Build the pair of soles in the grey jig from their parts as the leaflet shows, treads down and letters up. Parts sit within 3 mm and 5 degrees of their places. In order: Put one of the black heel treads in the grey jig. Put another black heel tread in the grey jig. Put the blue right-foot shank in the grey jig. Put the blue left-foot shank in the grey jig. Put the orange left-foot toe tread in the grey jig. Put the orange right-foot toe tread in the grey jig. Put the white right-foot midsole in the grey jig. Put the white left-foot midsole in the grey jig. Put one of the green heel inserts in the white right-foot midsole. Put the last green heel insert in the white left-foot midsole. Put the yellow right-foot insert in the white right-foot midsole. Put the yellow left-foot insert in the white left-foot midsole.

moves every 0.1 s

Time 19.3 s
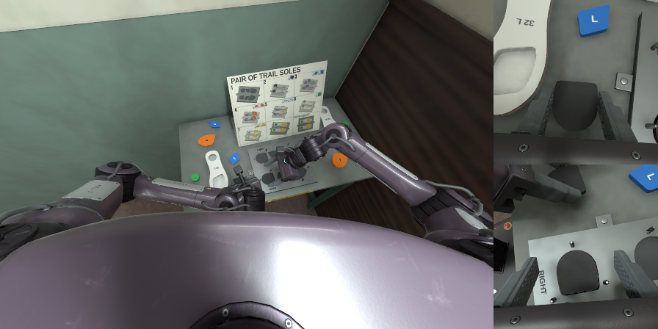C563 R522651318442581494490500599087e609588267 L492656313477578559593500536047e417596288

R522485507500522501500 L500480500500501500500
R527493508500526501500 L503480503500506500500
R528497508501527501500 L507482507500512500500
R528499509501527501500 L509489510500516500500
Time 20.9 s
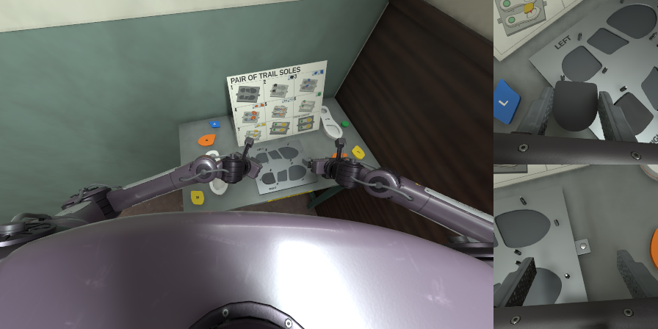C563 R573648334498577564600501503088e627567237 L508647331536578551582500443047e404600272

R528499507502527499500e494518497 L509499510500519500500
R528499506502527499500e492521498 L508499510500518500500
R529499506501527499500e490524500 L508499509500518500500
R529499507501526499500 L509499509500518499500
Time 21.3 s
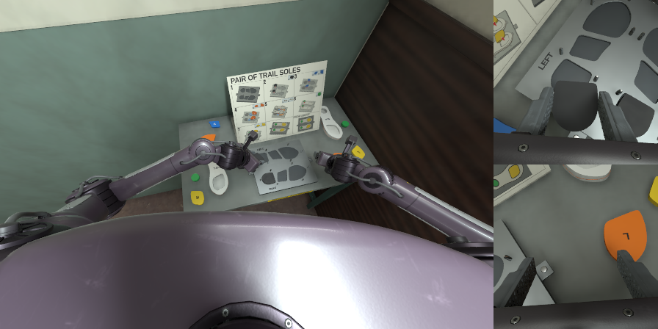C563 R586648337525575561593500462088e624575236 L512647336549578539562500422047e406599277

R528499506501526499500 L509499510500518499500
R528499507501527499500 L509499510500518500500
R528499507501527499500 L509500510500518500500
R528500505501527499500 L509503509500519500500
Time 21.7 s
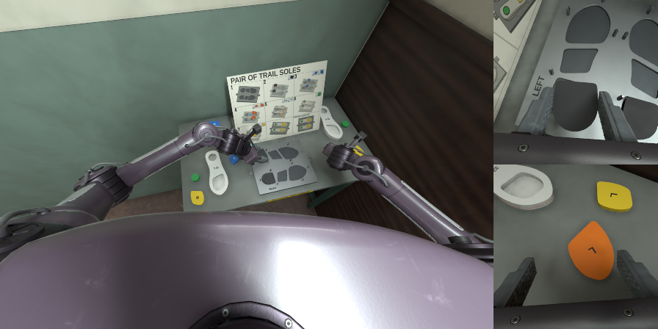C563 R599648340548574547570500428088e617588238 L517648341558578524538500408047e410596284

R527501505501526499500 L508506509500518500500
R521506504500521499500 L505510506500512500500
R514511502500515499500 L502513502500506500500
R507511500501507499500 L500511500
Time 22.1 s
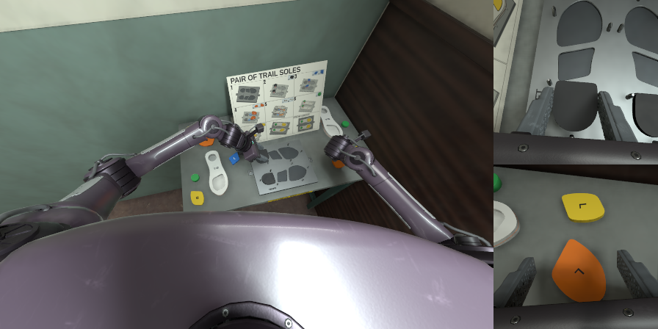C563 R607652342560574531546500411088e610595243 L519653343561578514523500403047e415594289

R502508499501502499500 L499506499
hold
hold
L499500499
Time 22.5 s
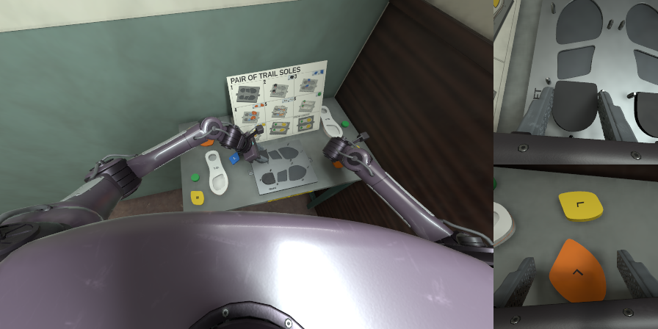C563 R608654342561573531546500411088e611594245 L519654343561578515523500403047e415594289

hold
hold
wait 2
R498499499
hold
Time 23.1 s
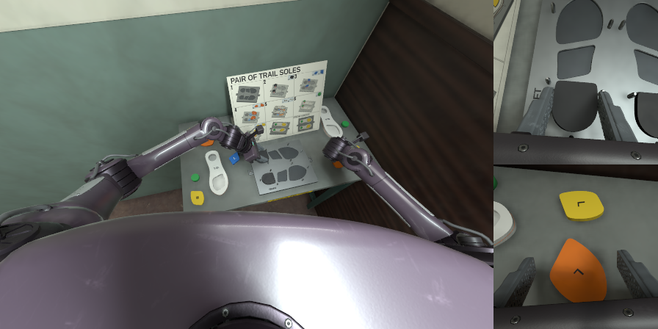C563 R608654342561573531546500411088e611594245 L519654343561578515523500403047e416594289

hold
hold
L499504500
L498509500500501500500
L499510499
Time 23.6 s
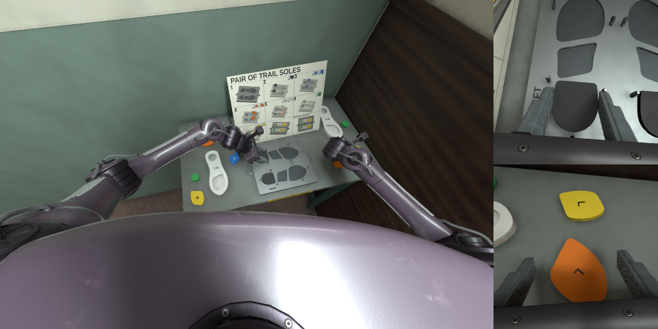C563 R608654342561573531546500411088e611594245 L519656343561578514523500403047e416595289

L499508499
L499505499
L499503499
hold
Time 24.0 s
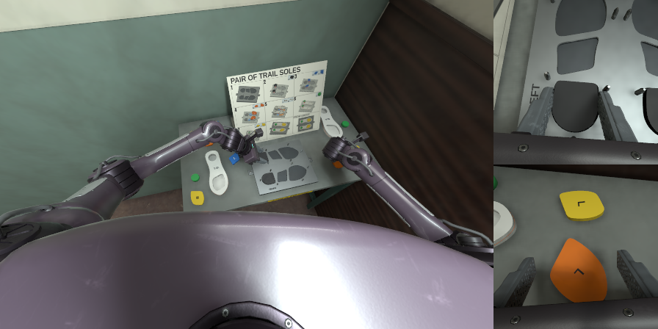C563 R608654342561573531546500411088e611594245 L519659343561578514522500403047e417595289

hold
hold
L499499499500500499510
L499499498500500499508
hold
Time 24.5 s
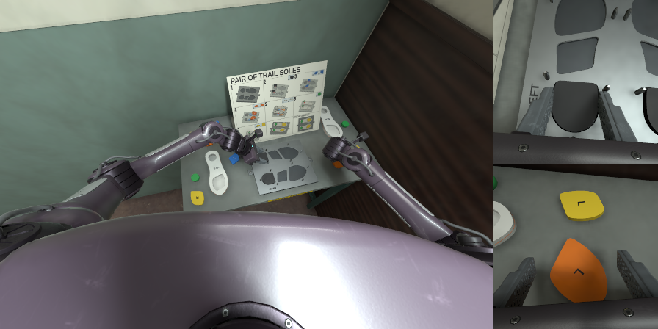C563 R608654342561573531546500411088e611594245 L519659343562578514522500403047e416595288

L499499499
hold
hold
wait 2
L499493499500500500528
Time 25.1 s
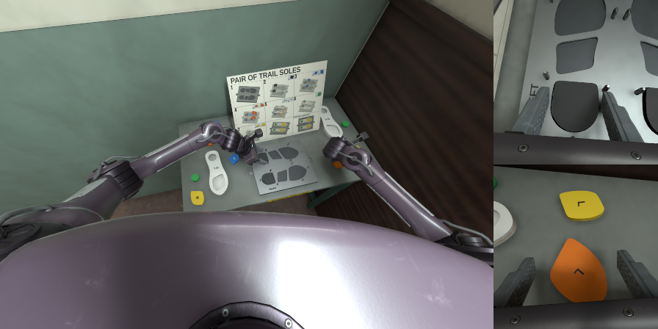C563 R608654342561573531546500411088e611594245 L519659343562578514522500403055e416595288

L499486499
L497479500500499500500e498498501
L491475501500496500500
L474479506501488499500
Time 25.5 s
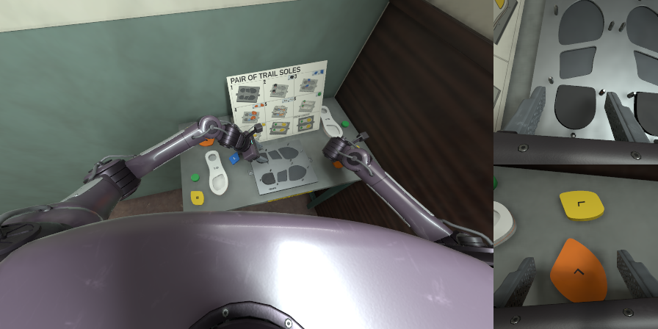C563 R608654342561573531546500411088e611594245 L517651343561578516525500403071e414594288

L457487513501479498500
L449494520501476498500
L450498527501478498500
L453500533501480498500
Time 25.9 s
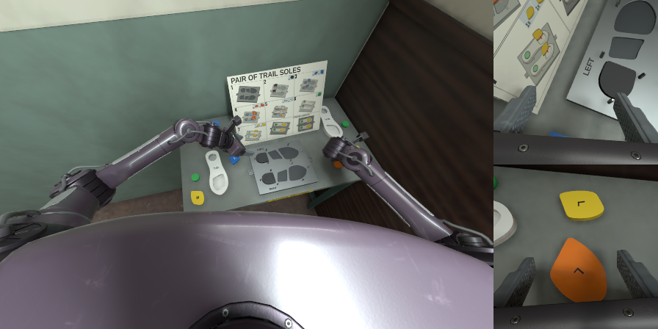C563 R608654342561573531546500411088e611594245 L498647353555576536555500416083e401592280

L456500536501481498500
L458499538502482499500
L460499539502484499500
L461499540501485499500
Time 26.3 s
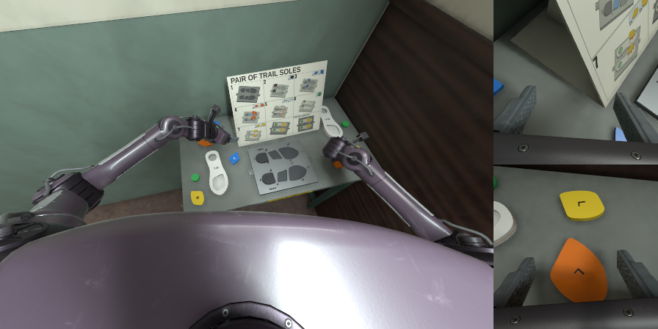C563 R608654342561573531546500411088e611594245 L479648369545574551575500434083e397590277

L462499542501486499500
L464500543502486500500
R500499499 L467503541502487500500
L474507534501490500500
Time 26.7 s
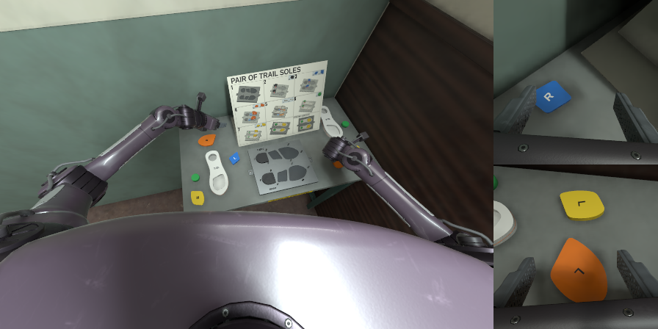C563 R608654342561573531546500411088e611594245 L463648388534572560587500451083e400589282

L480510524501493500500
L489511512501496500500e511505505
L496509503
hold
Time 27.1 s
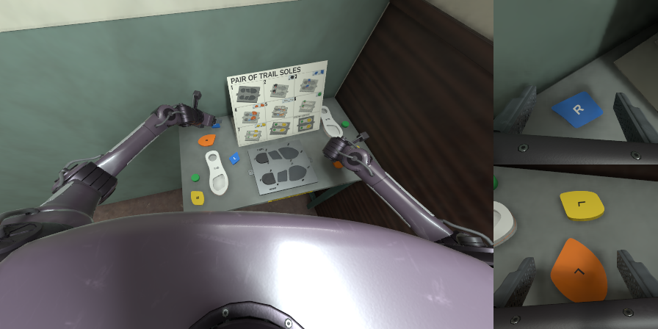C563 R608654342561573531546500411088e611594244 L458653396530572563590500457083e404591284

L500500498
hold
hold
L502508498500501500500
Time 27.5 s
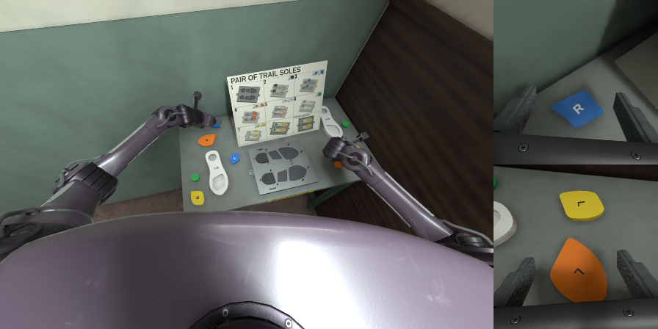C563 R608654342561573531546500411088e611594244 L458653396529572563590500457083e404591284

L504516498
L503517498
L500513499
L499509498
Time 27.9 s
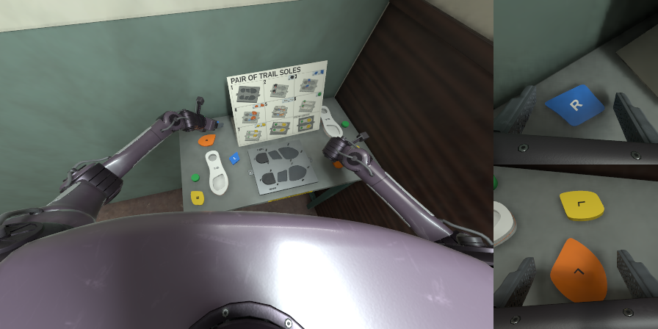C563 R608654342561573531546500411088e611594244 L458660395530572563590500457083e406592284

L500505498
L500502499
hold
hold
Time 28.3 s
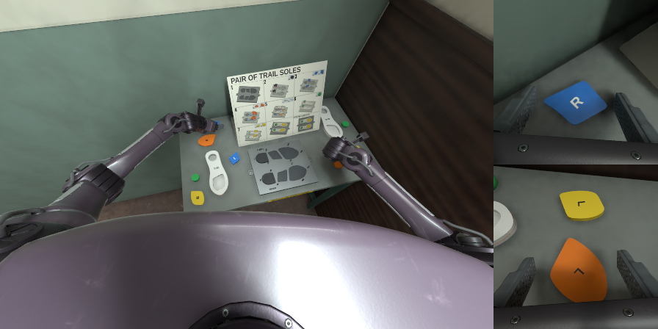C563 R608654342561573531546500411088e611594244 L459662395530572563590500457083e407593284

hold
L500499499500500500479
hold
hold
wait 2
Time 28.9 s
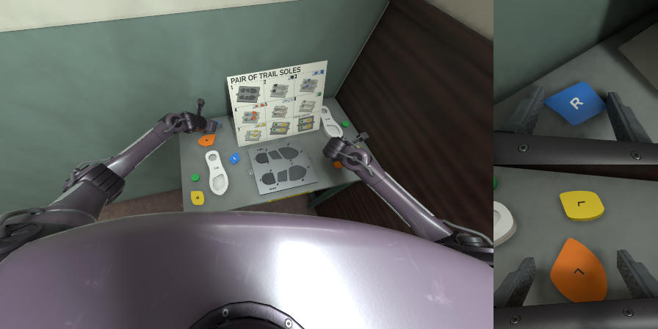C563 R608654342561573531546500411088e611594244 L459662395530572563590500456066e407593284

hold
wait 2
L499493499
L498487498
L494481496
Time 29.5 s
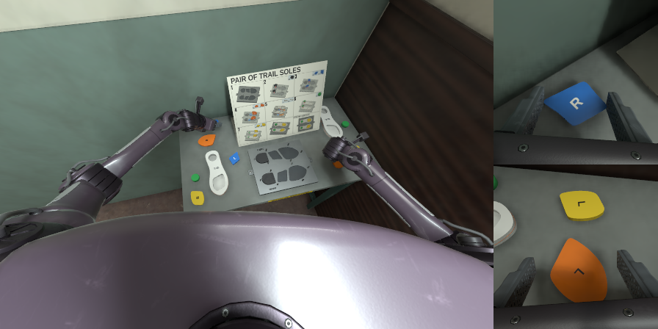C563 R608654342561573531546500411088e611594244 L458659395530572563590500456066e405592284

L488479493
L475489489
L468503486500500499500
L477513489
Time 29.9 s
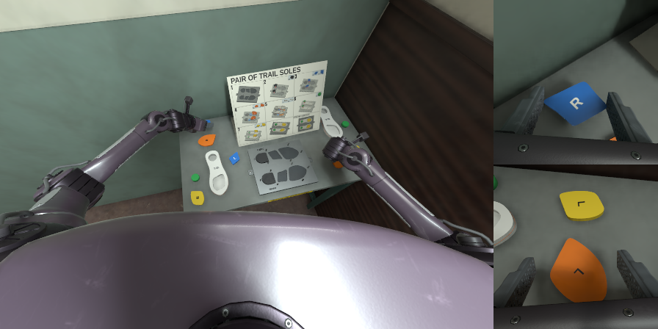C563 R608654342561573531546500411088e611594245 L448656390530572562590500457066e398589279

L491516495
L499514499
L501510499
hold
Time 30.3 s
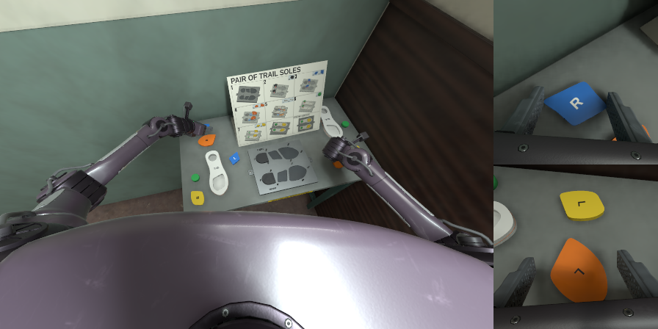C563 R608654342561573531546500411088e611594244 L447662390531572562590500456066e398591278

hold
hold
hold
L500499499500500500513
hold
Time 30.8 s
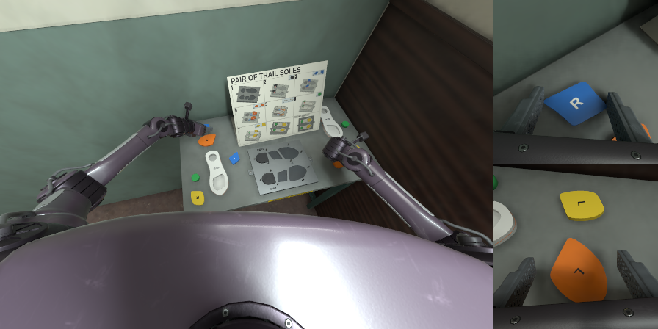C563 R608654342561573531546500411088e611594244 L447662390530572562590500456066e399591278

L500499499
hold
hold
hold
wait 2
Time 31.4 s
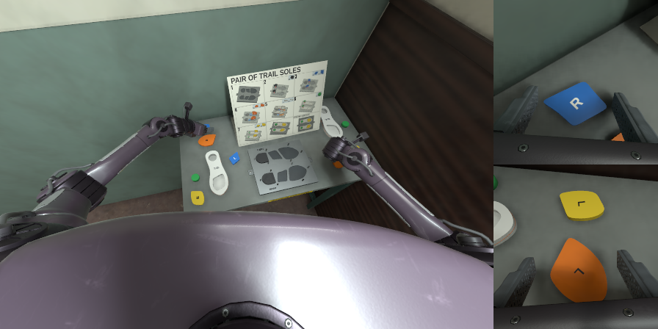C563 R608654342561573531546500411088e611594244 L447662390530572562590500456079e399591278

L500494499
L500487499
L499479499
L500475499500498500500
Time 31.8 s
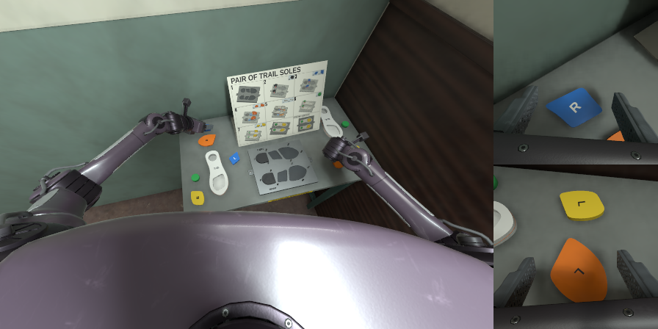C563 R608654342561573531546500411088e611594244 L447656390530572563590500457079e397589278

L499477500501489500500e499502496
L499483501502479499500
L499491501502474499500
L499496501502473500500
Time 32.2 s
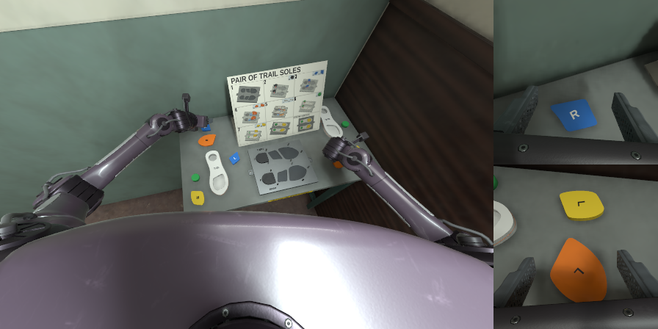C563 R608654342561573531546500411088e611594245 L446649391510570571599500487079e397591276

L499499501502473500500
L499500500502473500500
L498499500502473501500
L498500500502473501500
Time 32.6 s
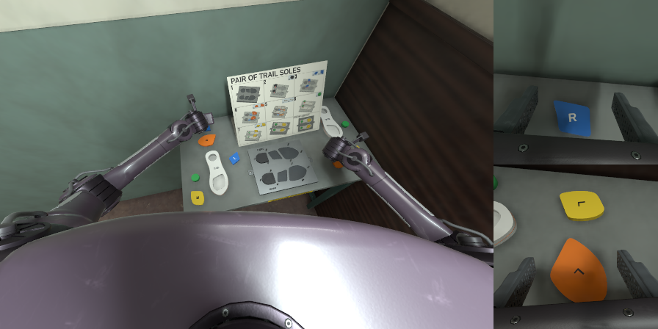C563 R608654342561573531546500411088e611594245 L446650392480568570596500528079e405596278

L498503500501477501500
L499506499501482501500
L499507499501488501500
L499507499501494501500
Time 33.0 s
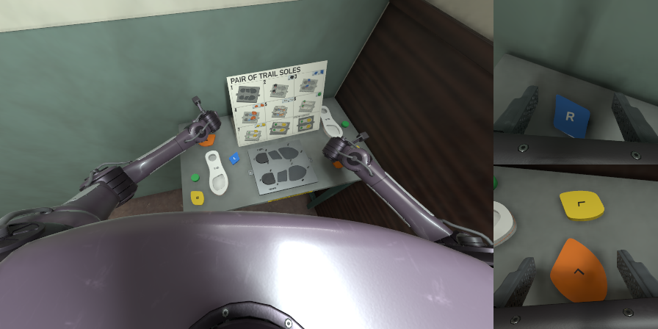C563 R608654342561573531546500411088e611594244 L445653392462567564586500550079e413597284

L498504499
hold
L499499499
hold
L500501499500500500483
